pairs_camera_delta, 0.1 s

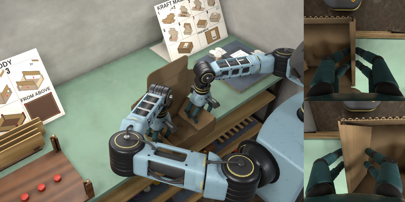R 192 57 1339, 1 73 68, -77 44 -46, 45, tips 19 -29 131, 19 32 131, -19 32 131, -19 -30 131. L 26 139 1230, 0 73 68, -77 43 -46, 2, tips 19 7 130, 19 -12 131, -19 -11 131, -19 7 130. Base. Camera 1808, 0 -73 -69

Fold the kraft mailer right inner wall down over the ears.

R: position x=+2 y=+13 z=+14 rotation rx=+0.1 ry=+0.0 rz=+0.0 grip=-2 thumb thumb_x=+0 thumb_y=+5 thumb_z=+0 index index_x=+0 index_y=+3 index_z=+0 middle middle_x=+0 middle_y=+2 middle_z=+0 ring ring_x=+0 ring_y=+5 ring_z=+0 | L: position x=+0 y=+0 z=+0 rotation rx=+0.0 ry=-0.1 rz=+0.1 grip=-2 thumb thumb_x=+0 thumb_y=-27 thumb_z=-17 index index_x=+0 index_y=+43 index_z=-33 middle middle_x=+0 middle_y=+41 middle_z=-33 ring ring_x=+0 ring_y=-39 ring_z=-34 | base forward=+0 left=+0 turn_left=+0.0
